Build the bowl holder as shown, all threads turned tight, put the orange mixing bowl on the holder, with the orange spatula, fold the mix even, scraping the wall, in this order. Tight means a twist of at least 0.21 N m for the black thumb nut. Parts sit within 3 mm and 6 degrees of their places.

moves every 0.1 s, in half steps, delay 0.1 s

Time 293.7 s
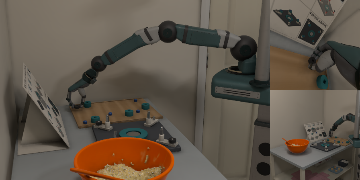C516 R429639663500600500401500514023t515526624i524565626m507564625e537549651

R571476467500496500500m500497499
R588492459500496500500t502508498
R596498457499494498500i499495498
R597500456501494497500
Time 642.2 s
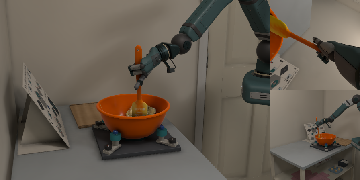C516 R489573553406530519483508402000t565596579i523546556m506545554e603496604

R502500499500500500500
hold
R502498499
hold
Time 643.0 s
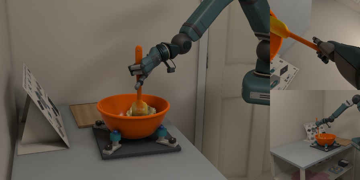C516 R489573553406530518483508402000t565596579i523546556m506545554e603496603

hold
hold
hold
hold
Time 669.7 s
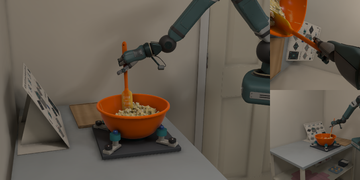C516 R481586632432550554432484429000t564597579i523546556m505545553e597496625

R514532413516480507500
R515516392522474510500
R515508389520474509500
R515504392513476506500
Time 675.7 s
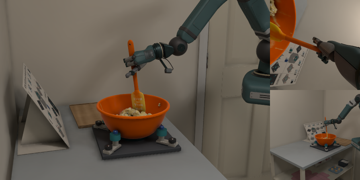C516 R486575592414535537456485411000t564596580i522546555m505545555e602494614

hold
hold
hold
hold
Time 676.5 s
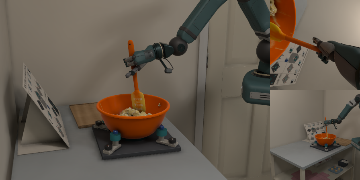C516 R486575592414535537456485411000t564596580i522546555m505545555e602494614

hold
hold
hold
hold
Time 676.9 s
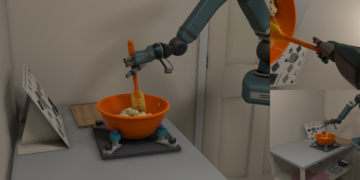C516 R486575592414535537456485411000t564596580i522546555m505545555e602494614

hold
hold
hold
hold
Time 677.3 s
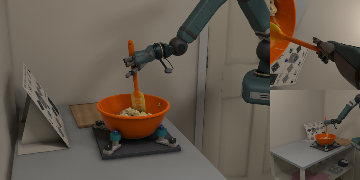C516 R486575592414535537456485411000t564596580i522546555m505545555e602494614

hold
hold
hold
hold
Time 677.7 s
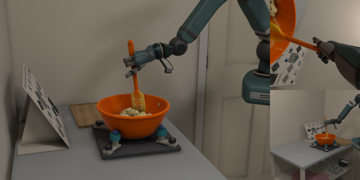C516 R486575592414535537456485411000t564596580i522546555m505545555e602494614

hold
hold
hold
hold
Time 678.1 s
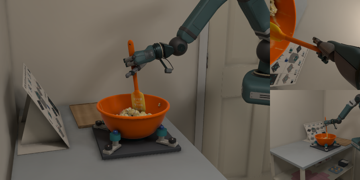C516 R486575592414535537456485411000t564596580i522546555m505545555e602494614

hold
hold
hold
hold
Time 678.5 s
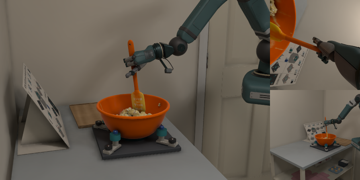C516 R486575592414535537456485411000t564596580i522546555m505545555e602494614

hold
hold
hold
hold
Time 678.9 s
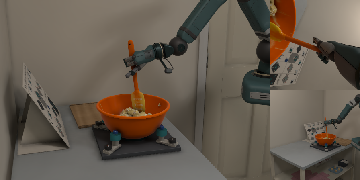C516 R486575592414535537456485411000t564596580i522546555m505545555e602494614

hold
hold
hold
hold
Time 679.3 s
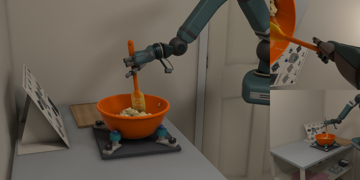C516 R486575592414535537456485411000t564596580i522546555m505545555e602494614

hold
hold
hold
hold
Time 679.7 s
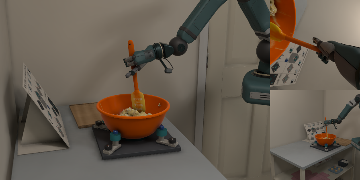C516 R486575592414535537456485411000t564596580i522546555m505545555e602494614

hold
hold
hold
hold
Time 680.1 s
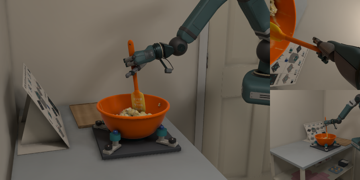C516 R486575592414535537456485411000t564596580i522546555m505545555e602494614

hold
hold
hold
hold
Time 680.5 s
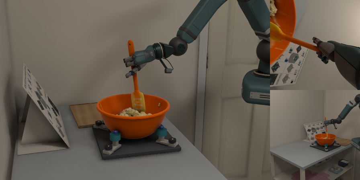C516 R486575592414535537456485411000t564596580i522546555m505545555e602494614

hold
hold
hold
hold
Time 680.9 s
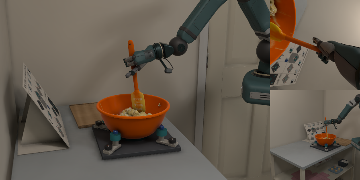C516 R486575592414535537456485411000t564596580i522546555m505545555e602494614

hold
hold
hold
hold
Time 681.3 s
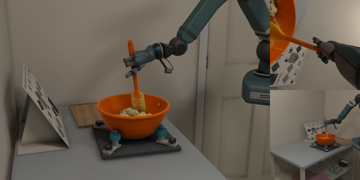C516 R486575592414535537456485411000t564596580i522546555m505545555e602494614

hold
hold
hold
hold
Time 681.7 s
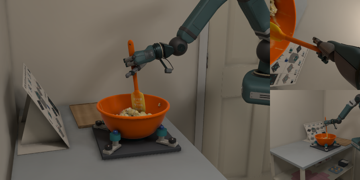C516 R486575592414535537456485411000t564596580i522546555m505545555e602494614

hold
hold
hold
hold
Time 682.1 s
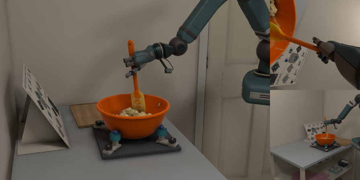C516 R486575592414535537456485411000t564596580i522546555m505545555e602494614

hold
hold
hold
hold
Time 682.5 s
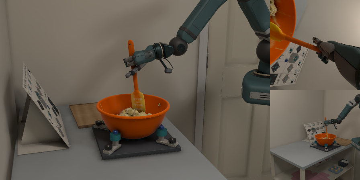C516 R486575592414535537456485411000t564596580i522546555m505545555e602494614

hold
hold
hold
hold
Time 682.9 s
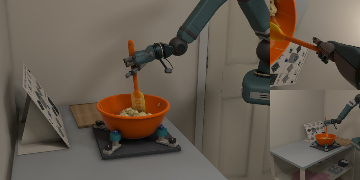C516 R486575592414535537456485411000t564595580i522546555m505545555e602494614

hold
hold
hold
hold
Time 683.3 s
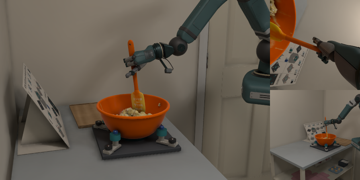C516 R486575592414535537456485411000t564595580i522546555m505545555e602494614

hold
hold
hold
hold
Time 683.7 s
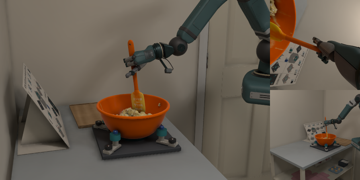C516 R486575592414535537456485411000t564595580i522546555m505545555e602494614

hold
hold
hold
hold
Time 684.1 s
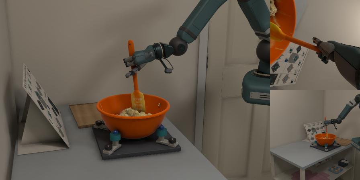C516 R486575592414535537456485411000t564595580i522546555m505545555e602494614

hold
hold
hold
hold
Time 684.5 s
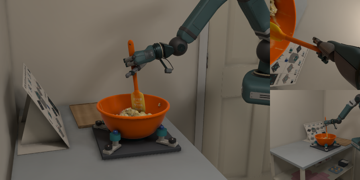C516 R486575592414535537456485411000t564595580i522546555m505545555e602494614

hold
hold
hold
hold
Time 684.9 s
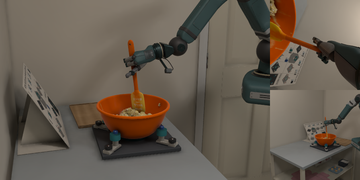C516 R486575592414535537456485411000t564595580i522546555m505545555e602494614

hold
hold
hold
hold
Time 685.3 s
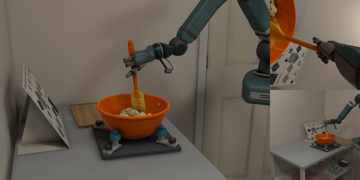C516 R486575592414535537456485411000t564595580i522546555m505545555e602494614

hold
hold
hold
hold
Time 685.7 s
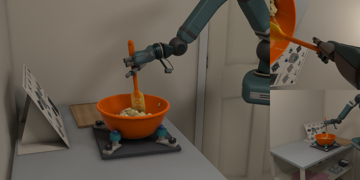C516 R486575592414535537456485411000t564595580i522546555m505545555e602494614

hold
hold
hold
hold
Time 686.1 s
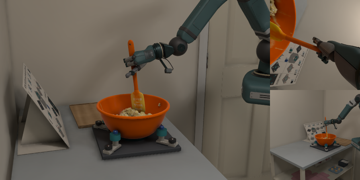C516 R486575592414535537456485411000t564595580i522546555m505545555e602494614

hold
hold
hold
hold
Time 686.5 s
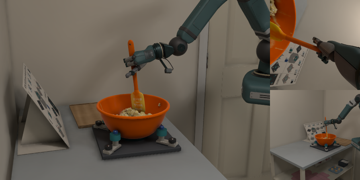C516 R486575592414535537456485411000t564595580i522546555m505545555e602494614

hold
hold
hold
hold
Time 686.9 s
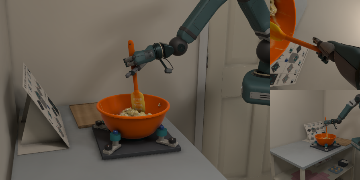C516 R486575592414535537456485411000t564595580i522546555m505545555e602494614

hold
hold
hold
hold
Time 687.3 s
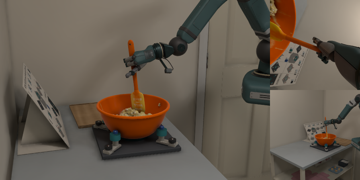C516 R486575592414535537456485411000t564595580i522546555m505545555e602494614

R480498461508492497500
R460500421516486495500
R452512405518482496500
R459530415514486496500
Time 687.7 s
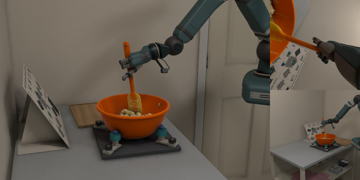C516 R479576580412533533463494407000t564595580i522546555m505545555e597497610

R476556447508490497500
R494576483
R517566527500504500500
R536544562500508500500
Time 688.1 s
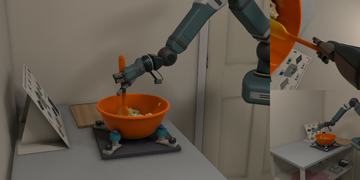C516 R476588574411533531466498406000t564595580i523546556m505545554e591503606

R546520582500510500500
R546510589500512500500
R544500593500514500500
R542492589504512500500
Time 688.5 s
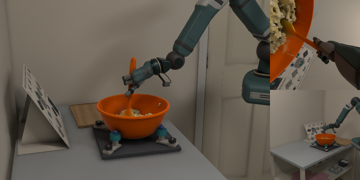C516 R485591590414534538459497409000t563597579i523547557m505544553e592501611

R529472562511506495500
R514450529519500493500
R501430497517494494500
R497420473511492495500
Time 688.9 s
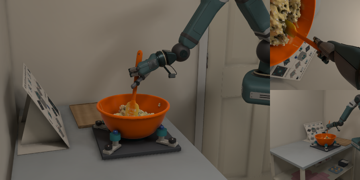C516 R490584600416533543456503410000t564597578i523547557m506544552e600495616

R508434448506488499500
R521456428500486500500
R530476415498484501500
R535486409497482502500
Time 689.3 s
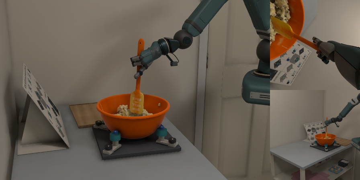C516 R493572588412532536464506407000t565595579i523547557m505545553e609490615

R540490409497482502500
R541492411498482504500
R543500414500482507500
R542514420504480510500
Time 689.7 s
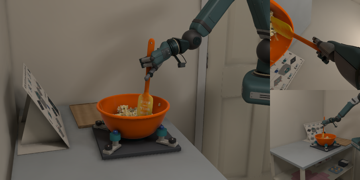C516 R500570570408530524476504403000t565595579i523547556m505545553e613489612

R534544434512480511500
R524570455520484513500
R499576494515494509500
R476566534504506502500t496502499
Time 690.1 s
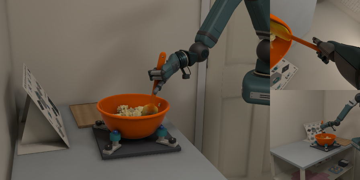C516 R506580558403520515487512402000t564595580i523546556m505545553e609492606

R460548568492516498500t494503499
R450532586488522496500t494503499
R443522594485524495500
R442514595487524494500t501499500
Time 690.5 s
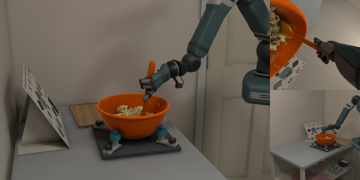C516 R497589572406522526475507403000t559598578i523546556m505545553e599498605

R446500588494520499500t505497502
R453482576502514503500t506497502
R467454553508508505500
R481430531508504505500
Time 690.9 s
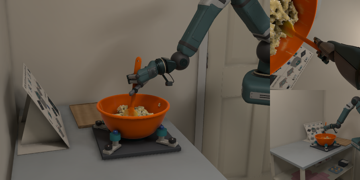C516 R486586590410524537463504407000t563597578i523547556m505544553e595499611

R493418507504500502500
R499426484503496498500
R505452452502492496500t500499501
R507478425500488496500
